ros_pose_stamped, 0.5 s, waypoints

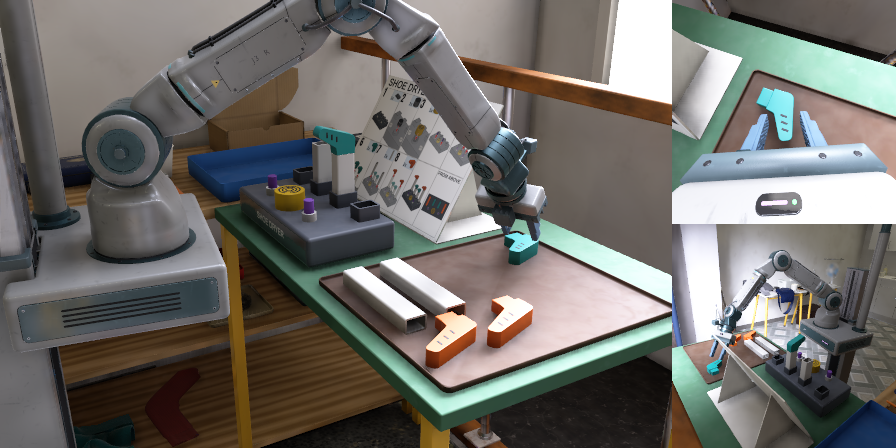R 733 -7 65, 49 35 -80, 58 -81 0, 45. Base. Camera 37 -1063 560, 28 89 -36, 95 -31 -2
pose: {position: {x: 0.7330, y: -0.0068, z: 0.0652}, orientation: {x: -0.903, y: -0.289, z: -0.303, w: 0.096}}
gripper: {position: 0.0452}
base: {forward: 0.0000, left: 0.0000, turn_left: 0.000}

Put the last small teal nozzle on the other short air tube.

pose: {position: {x: 0.7310, y: -0.0066, z: 0.0215}, orientation: {x: -0.901, y: -0.293, z: -0.304, w: 0.100}}
